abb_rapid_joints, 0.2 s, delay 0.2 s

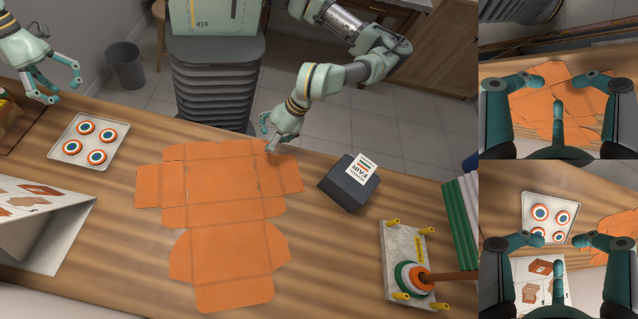R joints 29 106 -21 124 -89 84 128, 333 -407 152, 20 27 -94, 57 75 34, 46, tips 0 -31 133, 27 15 133, -27 15 133. L joints 85 42 -83 114 -119 100 131, 447 133 47, 0 -21 -98, 1 98 -21, 46, tips 0 31 132, 27 -16 133, -27 -16 133. Torso joints 257. Base. Camera 819 -81 633, -47 16 -87, 14 98 11
T_ROB_R: MoveAbsJ [28.5,106.0,-21.5,124.1,-89.2,84.1,128.5], vmax, fine, tool0;
T_ROB_R: g_MoveTo 46.3;
T_ROB_R: Set_thumb [0.0,-31.2,132.9];
T_ROB_R: Set_index [27.0,15.4,132.8];
T_ROB_R: Set_middle [-27.1,15.4,132.9];
T_ROB_L: MoveAbsJ [84.8,41.9,-83.4,114.4,-119.3,99.6,131.1], vmax, fine, tool0;
T_ROB_L: g_MoveTo 46.3;
T_ROB_L: Set_thumb [0.0,31.0,132.4];
T_ROB_L: Set_index [27.0,-15.7,132.8];
T_ROB_L: Set_middle [-27.0,-15.7,132.8];
Set_torso [256.9];
Set_base [0.0,0.0,0.0];

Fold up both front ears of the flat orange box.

T_ROB_R: MoveAbsJ [45.8,96.4,-33.1,126.1,-91.7,92.5,127.2], vmax, fine, tool0;
T_ROB_R: g_MoveTo 46.0;
T_ROB_R: Set_thumb [0.0,-31.0,132.9];
T_ROB_R: Set_index [26.7,15.9,132.8];
T_ROB_R: Set_middle [-26.7,15.9,132.8];
T_ROB_L: g_MoveTo 46.8;
T_ROB_L: Set_thumb [0.0,31.2,133.2];
T_ROB_L: Set_index [27.2,-15.9,133.0];
T_ROB_L: Set_middle [-27.2,-15.9,133.0];
